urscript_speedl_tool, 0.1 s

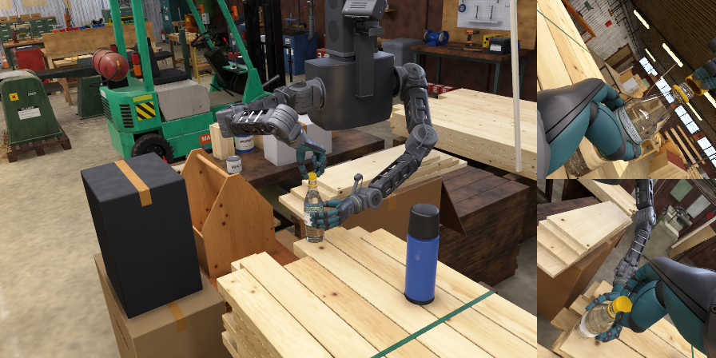R 86 589 1343, 0 100 -4, 83 2 56, 24, tips 16 31 123, 23 70 125, 7 69 125, -10 43 56. L 89 721 1347, -100 -2 1, 1 0 100, 53, tips 15 -14 124, 20 -81 125, 4 -82 125, -13 -83 122. Base. Camera 2090, -3 40 91, 100 8 0

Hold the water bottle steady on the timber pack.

speedl(in_tool([0.004, -0.004, 0.031, 0.00, 0.00, 0.00]), a=5) # right
rq_move(233) # right
set_thumb([0.000, 0.000, 0.000]) # right
set_index([0.000, 0.000, 0.000]) # right
set_middle([0.000, 0.000, 0.000]) # right
set_ring([0.000, 0.000, 0.000]) # right
speedl(in_tool([0.000, 0.000, 0.000, 0.00, 0.00, 0.00]), a=5) # left
rq_move(153) # left
set_thumb([0.000, 0.000, 0.000]) # left
set_index([0.000, 0.000, 0.000]) # left
set_middle([0.000, 0.000, 0.000]) # left
set_ring([0.000, 0.000, 0.000]) # left
set_base([0.000, 0.000, 0.00])
